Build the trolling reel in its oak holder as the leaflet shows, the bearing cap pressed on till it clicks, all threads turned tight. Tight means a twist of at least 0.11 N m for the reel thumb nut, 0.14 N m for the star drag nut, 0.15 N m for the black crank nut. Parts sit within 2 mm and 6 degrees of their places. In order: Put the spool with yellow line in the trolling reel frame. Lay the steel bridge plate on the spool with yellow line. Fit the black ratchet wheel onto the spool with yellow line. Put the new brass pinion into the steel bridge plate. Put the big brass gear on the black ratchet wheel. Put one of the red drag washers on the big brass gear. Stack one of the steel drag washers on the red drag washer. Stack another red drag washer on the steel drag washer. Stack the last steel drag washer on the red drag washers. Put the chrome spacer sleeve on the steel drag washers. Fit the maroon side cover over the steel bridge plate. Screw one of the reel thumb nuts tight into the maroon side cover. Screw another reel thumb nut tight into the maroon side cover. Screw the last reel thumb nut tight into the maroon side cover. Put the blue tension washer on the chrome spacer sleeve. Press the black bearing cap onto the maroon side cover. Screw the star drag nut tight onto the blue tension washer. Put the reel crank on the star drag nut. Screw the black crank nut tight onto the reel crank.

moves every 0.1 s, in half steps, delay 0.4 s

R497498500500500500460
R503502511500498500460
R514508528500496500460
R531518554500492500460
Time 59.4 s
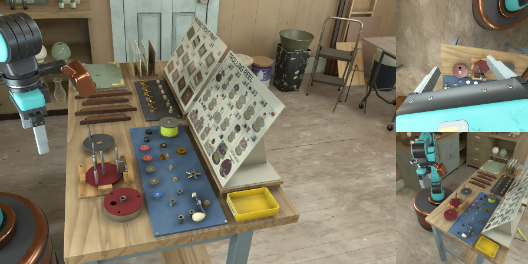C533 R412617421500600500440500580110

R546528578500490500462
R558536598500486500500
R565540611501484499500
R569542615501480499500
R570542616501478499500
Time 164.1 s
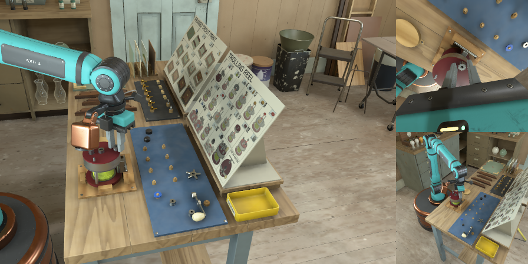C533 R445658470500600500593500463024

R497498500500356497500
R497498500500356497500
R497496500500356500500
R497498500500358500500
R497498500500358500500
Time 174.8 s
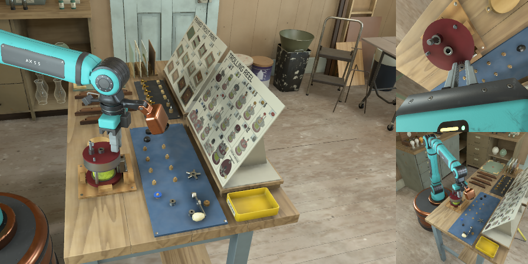C533 R445658470500600500526500597016

R497498500500644500500
R497498500500642500500
R497498500500642500500
R497498500500642500500
R497498500500642500500
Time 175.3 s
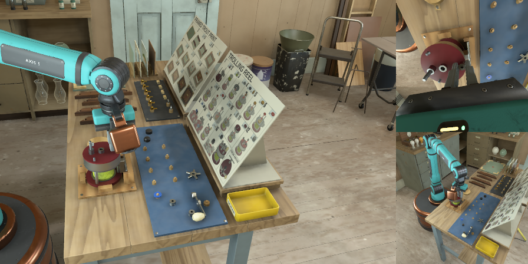C533 R445658470500600500593500536016

R497498500500642500500
R497498500500644500500
R497498500500636500500
R497498500501598501500
R497498500501550501510
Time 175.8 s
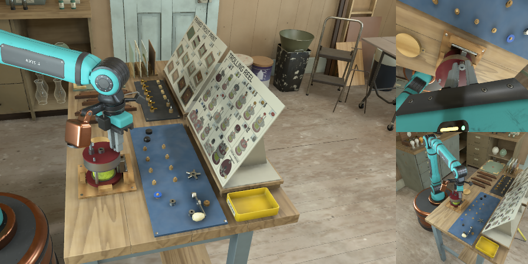C533 R445658470501600500571500430016

R497498500500516500508
R497498500500494500500
R496496501500454500500
R496496501500408500500
R497496500500372500500
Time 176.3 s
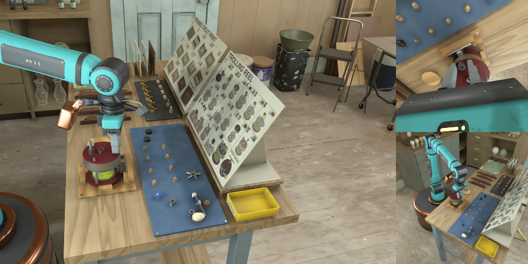C533 R445658470500600500505500400026

R499498501500358500500
R499498501500356500500
R499498501499356499500
R497496500499358499500
R497496500499358499500
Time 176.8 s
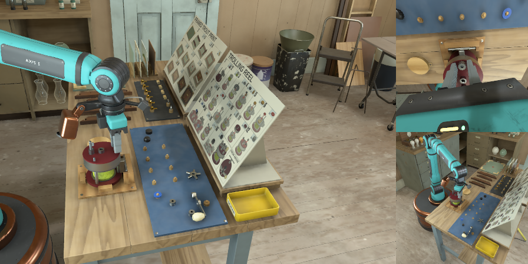C533 R445658470500600500553500415024

R497496500500358500500
R497498500501356499500
R497498500501356499500
R497498500501358499500
R497496500499358499500
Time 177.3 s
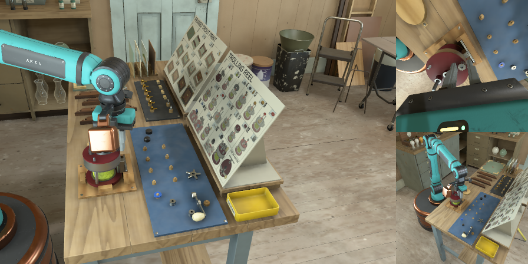C533 R445658470500600500600500503024

R497496500500358500500
R496496501501356499500
R497498500501356499500
R497498500501358499500
R497498500500358500500
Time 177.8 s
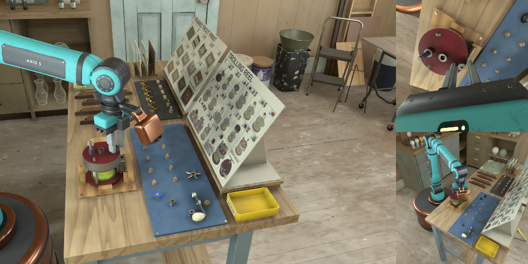C533 R445658470500600500547500588024

R497498500500358500500
R497498500500356500500
R497496500500356500500
R497496500501358501500
R497496500501358501500
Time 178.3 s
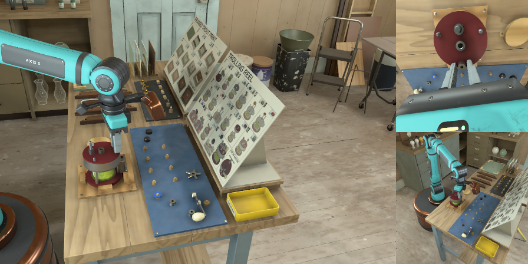C533 R445658470500600500447500585024

R497498500501358501500
R497498500500358500500
R497498500500364500500
R499498501500404500500
R499498501500448500500
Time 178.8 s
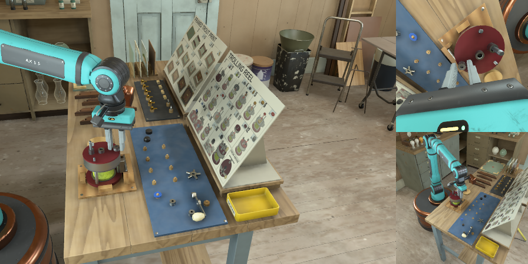C533 R445658470500600500400500497024

hold
hold
hold
R497496500499502501476
hold
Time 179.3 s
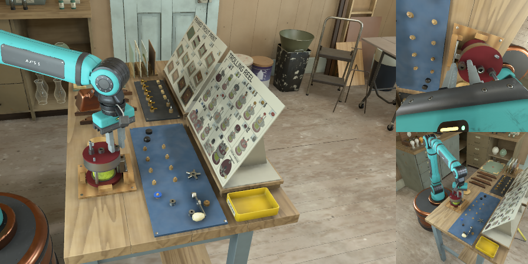C533 R445658470500600500429501430024

R497496500500500500500
hold
R497498500500508500500
R497498500500546500500
R497498500500592500500
R497498500500626500500
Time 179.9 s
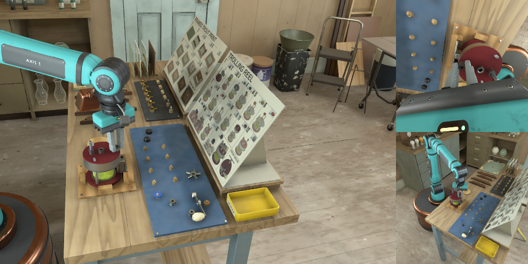C533 R445658470500600500429500430016

R497498500500640500500
R497498500500642500500
R497498500500644500500
R497498500500642500500
R497498500500642500500
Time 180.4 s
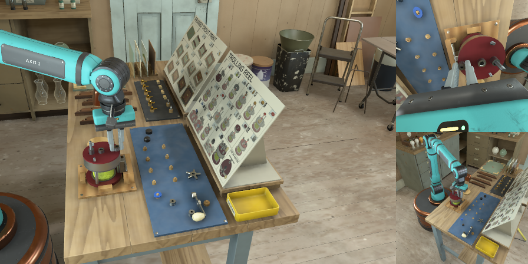C533 R445658470500600500403500474016

R497498500500642500500
R497498500500644500500
R497498500500644500500
R496498501500644500500
R496498501500642500500
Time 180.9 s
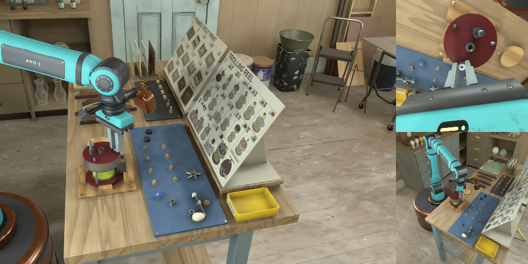C533 R445658470500600500429500570016

R496498501500642500500
R496498501500642500500
R496498501500644500500
R496498501500644500500
R496498501500642500500
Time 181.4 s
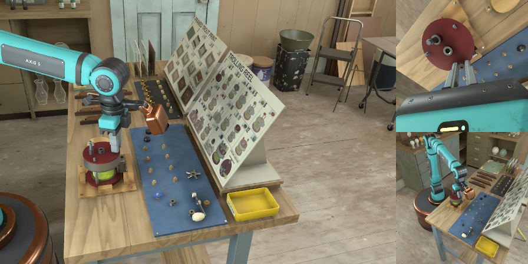C533 R445658470500600500526500597016

R497498500500642500500
R497498500500642500500
R497498500500644500500
R497498500500644500500
R497498500500644500500
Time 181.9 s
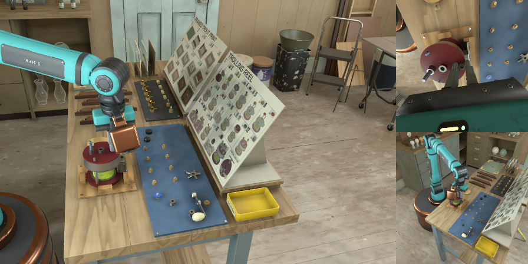C533 R445658470500600500597500526016

R497498500500642500500
R497498500500642500500
R497498500500634500500
R497498500500596500500
R497498500500552500510
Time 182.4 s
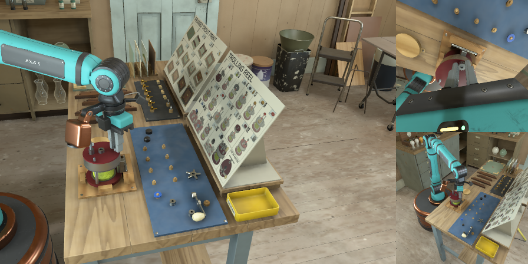C533 R445658470500600500571500429016

R497498500500516500508
hold
hold
R496496501500492500500
R496496501500454500500
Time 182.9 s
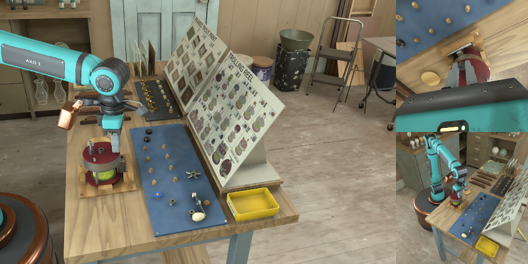C533 R445658470500600500505500400025

R497496500500408500500
R497498500500372500500
R499498501500360500500
R499498501500358500500
R497496500500356500500
R497496500500356500500
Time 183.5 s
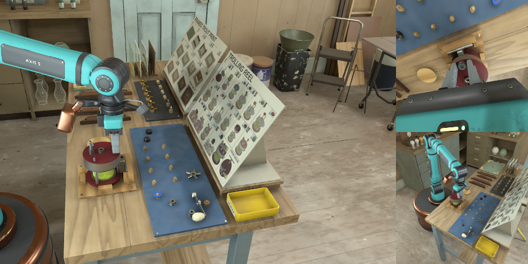C533 R445658470500600500525500403024

R497496500500356497500
R497498500500358497500
R497498500500358497500
R497498500500358500500
R497496500500356500500
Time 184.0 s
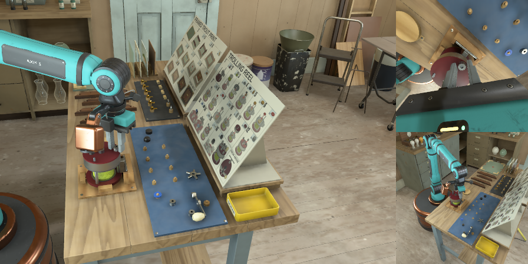C533 R445658470499600500596501473024

R497496500500356500500
R497496500501356499500
R496498501501358499500
R497498500501358499500
R497498500500358500500
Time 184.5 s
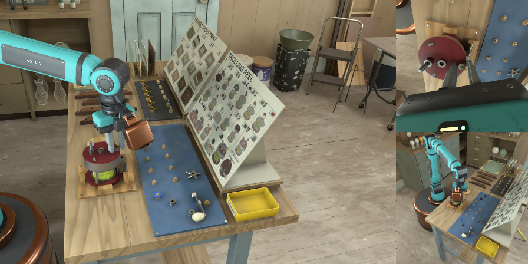C533 R445658470499600500572501569024

R497496500500358500500
R497498500500358500500
R497498500500358500500
R497498500501356501500
R497496500501356501500
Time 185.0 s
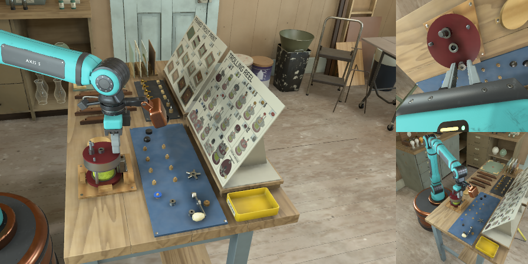C533 R445658470500600500476500597024

R499496501501356501500
R497496500500366500500
R497498500500404500500
R497498500
R497498500500484500500
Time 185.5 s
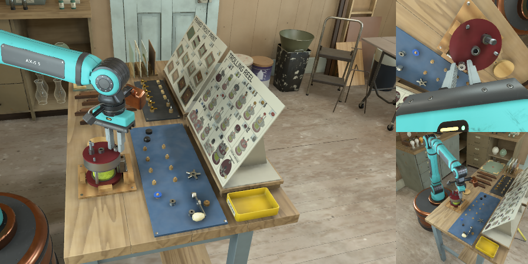C533 R445658470500600500404500527024

hold
hold
hold
R499498501500500500476
hold
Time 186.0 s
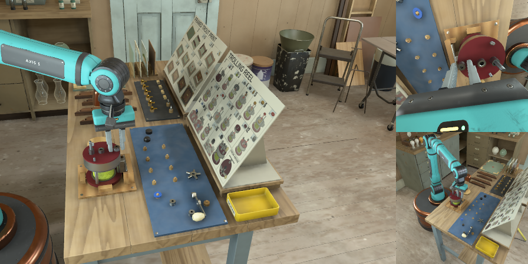C533 R445658470500600500406500465024

hold
hold
R497498500500524500500
R497498500500566500500
R497498500500606500500
R497498500500628500500
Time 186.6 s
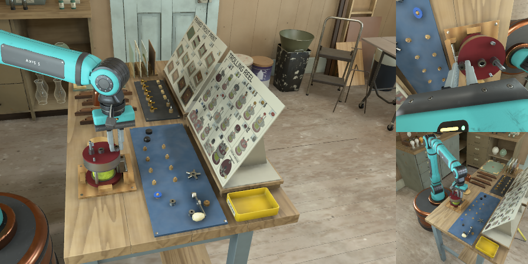C533 R445658470500600500406500465016

R499498501500634500500
R499498501500634500500
R499498501500634500500
R499498501501634499500
R499498501500634497500
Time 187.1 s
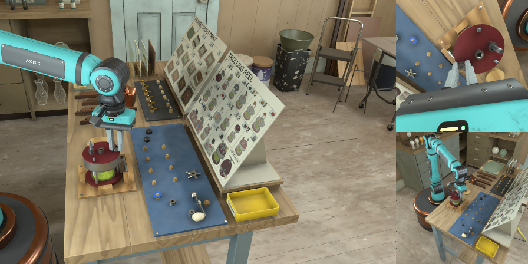C533 R445658470500600500403500522016

R499498501499634499500
R499498501499634499500
R499498501499634499500
R499498501499634499500
R499498501499634499500
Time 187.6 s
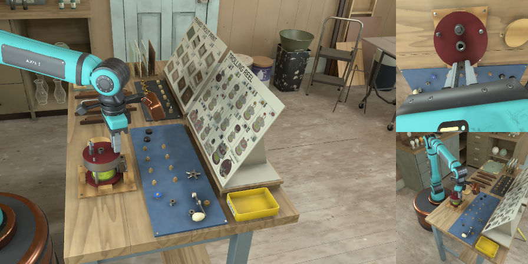C533 R445658470499600500465500594016

R499498501499634499500
R499498501499634499500
R499498501500634500500
R497498500500634500500
R497498500500634500500
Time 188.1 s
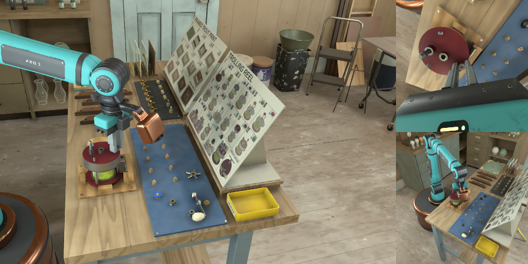C533 R445658470500600500558500581016

R497498500500636500500
R497498500500636500500
R499498501500636500500
R499498501500634500500
R497498500501636501500
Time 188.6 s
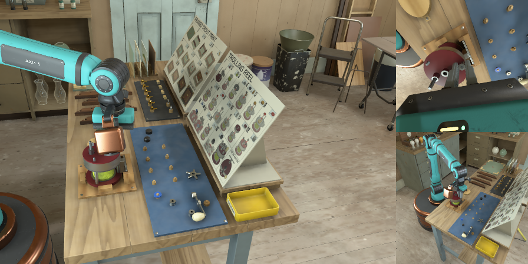C533 R445658470500600500600500497016

R496496501501612501500
R496496501501570501500
hold
R496496501500508500500
hold
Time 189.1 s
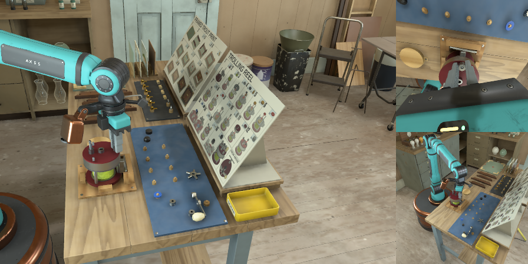C533 R445658470501600500553499415016

hold
R496496501500500500510
R496496501500500500508
hold
hold
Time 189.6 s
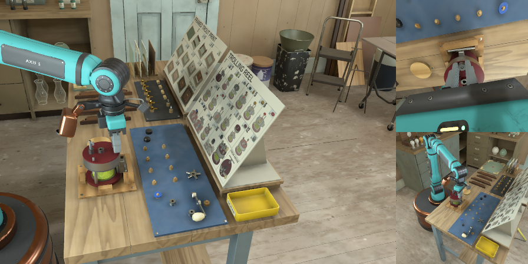C533 R445658470500600500534500406016

R499496501
R497482500500496500500
R500468500500486500500
R507460493500460500500
R518466487500430500500
R531480478500408500500
